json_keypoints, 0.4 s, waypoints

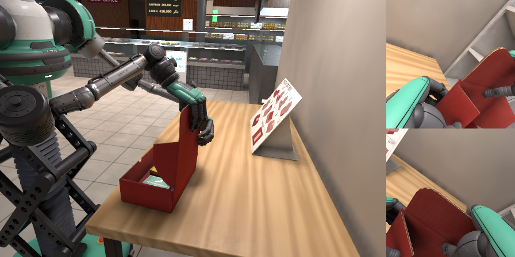R 551 -9 226, 10 -1 -100, 99 -9 10, 0, tips 15 37 123, 21 49 125, 4 51 123, -12 50 122, -28 51 109. L 541 55 165, -26 -93 -25, -97 26 4, 30, tips 15 -25 124, 21 -70 125, 4 -72 125, -13 -68 122, -27 -70 109. Base. Camera 663 -644 487, -16 91 -39, 98 19 4
{"right": {"points": [539.9, -7.7, 345.2, 541.4, -8.1, 224.8, 561.2, -9.9, 226.7], "thumb": [15.4, 37.5, 123.3], "index": [20.6, 49.4, 124.8], "middle": [4.0, 50.5, 123.0], "ring": [-12.0, 50.0, 121.7], "little": [-27.9, 51.4, 109.3]}, "left": {"points": [571.6, 167.2, 195.0, 516.3, 61.8, 165.5, 565.1, 48.9, 163.5], "thumb": [14.7, -25.1, 123.8], "index": [21.0, -69.5, 124.7], "middle": [3.9, -71.5, 124.8], "ring": [-12.6, -68.4, 121.6], "little": [-27.3, -70.3, 109.1]}, "base": [0.0, 0.0, 0.000]}

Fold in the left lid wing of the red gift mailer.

{"right": {"points": [540.4, -8.6, 335.9, 541.4, -8.0, 215.4, 561.2, -10.0, 217.3], "thumb": [18.4, 65.5, 110.3], "index": [19.0, 34.7, 117.3], "middle": [4.3, 46.6, 121.0], "ring": [-11.9, 44.7, 119.2], "little": [-26.0, 49.0, 108.4]}, "left": {"points": [575.9, 162.6, 193.4, 528.9, 54.4, 163.9, 566.4, 45.5, 162.3], "thumb": [15.7, -33.6, 122.6], "index": [21.0, -65.4, 124.7], "middle": [3.9, -68.0, 124.8], "ring": [-12.6, -65.8, 121.6], "little": [-27.3, -67.7, 109.1]}}
